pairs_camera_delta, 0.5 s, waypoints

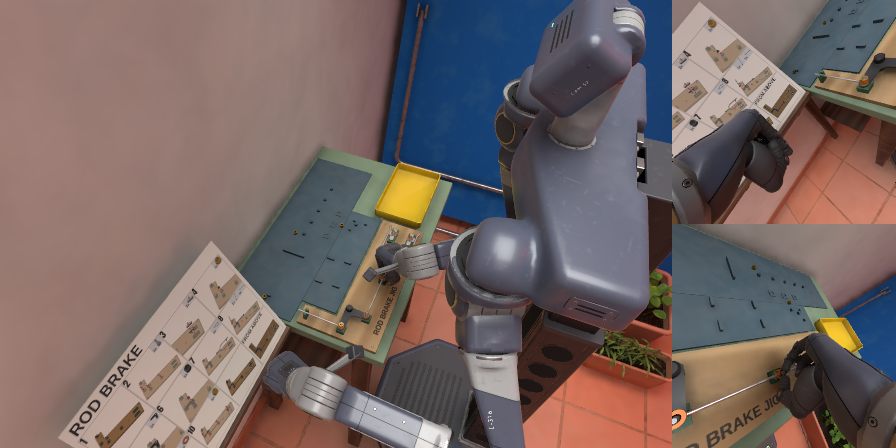R 127 135 1170, 1 65 76, -32 -72 62, 0, tips 14 36 106, 19 56 108, 7 45 63, -10 43 55, -22 42 51. L -85 333 950, 1 65 76, 66 57 -49, 0, tips 21 -44 80, 18 -47 124, 6 -44 74, -10 -40 66, -22 -39 60. Base. Camera 1005, 0 -65 -76

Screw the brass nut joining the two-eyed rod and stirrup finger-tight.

R: position x=-1 y=+0 z=+0 rotation rx=+0.2 ry=+0.6 rz=+0.9 grip=+1 thumb thumb_x=+6 thumb_y=+15 thumb_z=-9 index index_x=+2 index_y=-14 index_z=-9 middle middle_x=+0 middle_y=+0 middle_z=+0 ring ring_x=+0 ring_y=+0 ring_z=+0 little little_x=+1 little_y=-1 little_z=+1 | L: position x=-1 y=+0 z=+0 thumb thumb_x=+1 thumb_y=+0 thumb_z=+1 index index_x=+0 index_y=-1 index_z=+0 middle middle_x=+0 middle_y=+0 middle_z=+0 ring ring_x=+0 ring_y=+0 ring_z=+0 little little_x=+0 little_y=+0 little_z=+0 | base forward=+0 left=+0 turn_left=+0.0
